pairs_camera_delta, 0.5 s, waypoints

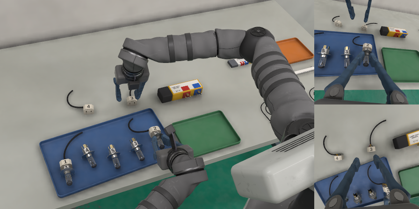R -97 -33 1330, -15 44 88, 97 -12 22, 46. L 9 116 1252, -30 -24 92, 95 -17 27, 15. Camera 1056, 8 -67 -74

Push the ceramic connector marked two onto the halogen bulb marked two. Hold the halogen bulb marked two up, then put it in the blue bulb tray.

R: position x=+14 y=-6 z=+37 rotation rx=-0.2 ry=+1.5 rz=+1.6 | L: position x=-2 y=+15 z=+17 rotation rx=+0.0 ry=+0.0 rz=+0.1 grip=+16
